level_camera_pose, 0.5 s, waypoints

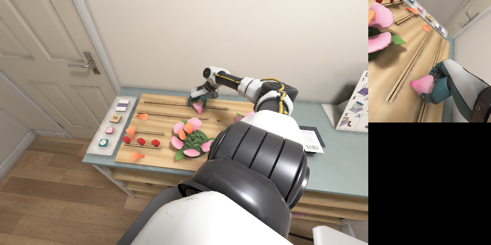R 71 649 612, 3 100 -1, -98 3 17, 38, tips 15 10 124, 15 83 126, 6 43 74, -10 40 66, -21 39 60. Base. Head -53 53. Camera 691, 0 80 60, 100 0 0
R518662403503600499402503517038t500500500i500500500m500500500r500500500l500500500 B500500500 E500500

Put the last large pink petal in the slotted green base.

R518663403503600500402503517023t500505500i500496500m499500500r500501500l501500500
